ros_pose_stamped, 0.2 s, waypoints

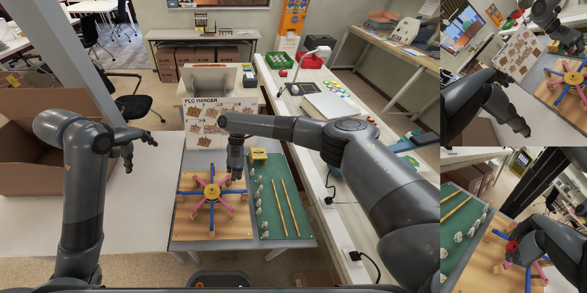R 512 -71 155, 1 1 -100, -99 14 -1, 24, tips 16 27 123, 25 67 124, 6 68 124, -13 42 57. L 460 254 343, -1 1 -100, -94 34 1, 96, tips 17 13 122, 29 -106 123, 6 -107 125, -18 -107 121. Base. Head 0 49. Camera 129 0 759, 66 0 -75, 0 -100 0
right_pose: {position: {x: 0.5118, y: -0.0711, z: 0.1549}, orientation: {x: -0.657, y: 0.754, z: -0.001, w: 0.004}}
right_gripper: {position: 0.0241}
right_thumb: {thumb_x: 0.0164, thumb_y: 0.0270, thumb_z: 0.1231}
right_index: {index_x: 0.0253, index_y: 0.0670, index_z: 0.1243}
right_middle: {middle_x: 0.0056, middle_y: 0.0683, middle_z: 0.1243}
right_ring: {ring_x: -0.0135, ring_y: 0.0422, ring_z: 0.0566}
left_pose: {position: {x: 0.4597, y: 0.2537, z: 0.3425}, orientation: {x: 0.576, y: -0.817, z: -0.006, w: 0.003}}
left_gripper: {position: 0.0960}
left_thumb: {thumb_x: 0.0169, thumb_y: 0.0126, thumb_z: 0.1220}
left_index: {index_x: 0.0291, index_y: -0.1060, index_z: 0.1235}
left_middle: {middle_x: 0.0056, middle_y: -0.1069, middle_z: 0.1246}
left_ring: {ring_x: -0.0180, ring_y: -0.1070, ring_z: 0.1210}
base: {forward: 0.0000, left: 0.0000, turn_left: 0.000}
head: {pan: -0.001, tilt: 0.848}

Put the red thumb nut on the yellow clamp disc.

right_pose: {position: {x: 0.4870, y: -0.0220, z: 0.1618}, orientation: {x: -0.786, y: 0.618, z: 0.000, w: 0.004}}
right_gripper: {position: 0.0095}
right_thumb: {thumb_x: 0.0179, thumb_y: 0.0381, thumb_z: 0.1206}
right_index: {index_x: 0.0244, index_y: 0.0606, index_z: 0.1225}
right_middle: {middle_x: 0.0056, middle_y: 0.0626, middle_z: 0.1222}
right_ring: {ring_x: -0.0133, ring_y: 0.0414, ring_z: 0.0570}
left_pose: {position: {x: 0.4594, y: 0.2535, z: 0.3423}, orientation: {x: 0.576, y: -0.817, z: -0.006, w: 0.003}}
